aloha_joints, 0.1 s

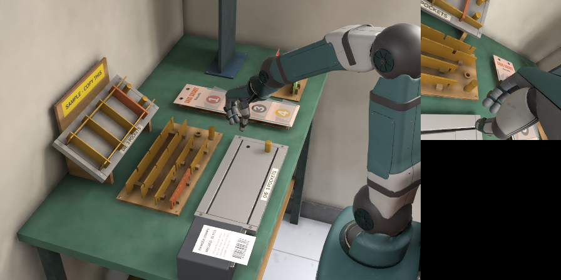R joints 34 1 127 15 0, 448 -244 84, 0 0 -100, 83 -56 0, 20, tips 15 29 125, 22 65 125, 4 65 126. Torso joints 458. Camera 114 827 926, 28 -73 -63, -93 -36 0
[0.594, 0.016, 2.216, 0.266, 0.007, 0.21, 0.015, 0.029, 0.125, 0.022, 0.065, 0.125, 0.004, 0.065, 0.126, 0.458]

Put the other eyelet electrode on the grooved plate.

[0.540, 0.131, 2.081, 0.278, -0.006, 0.21, 0.015, 0.029, 0.125, 0.022, 0.065, 0.125, 0.004, 0.065, 0.126, 0.458]
